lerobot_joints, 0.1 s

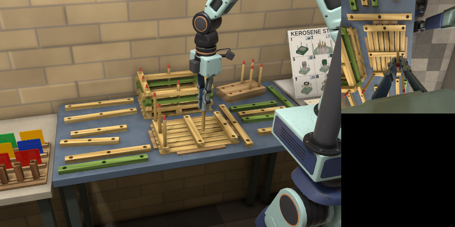R joints -56 25 -12 119 8 36 113, 320 296 162, 0 -1 -100, -97 -26 0, 10. Torso joints 399. Base. Camera -641 627 726, 84 -19 -51, -22 -97 -1
{"j1.pos": -56.2, "j2.pos": 25.4, "j3.pos": -12.3, "j4.pos": 119.2, "j5.pos": 8.5, "j6.pos": 36.4, "j7.pos": 113.2, "grip.pos": 8, "t1.pos": 398.8, "forward.pos": 0.0, "left.pos": 0.0, "turn_left.pos": 0.0}

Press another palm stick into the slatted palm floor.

{"j1.pos": -59.1, "j2.pos": 26.0, "j3.pos": -11.5, "j4.pos": 120.0, "j5.pos": 9.0, "j6.pos": 35.0, "j7.pos": 116.2, "grip.pos": 0, "t1.pos": 398.8, "forward.pos": 0.0, "left.pos": 0.0, "turn_left.pos": 0.0}
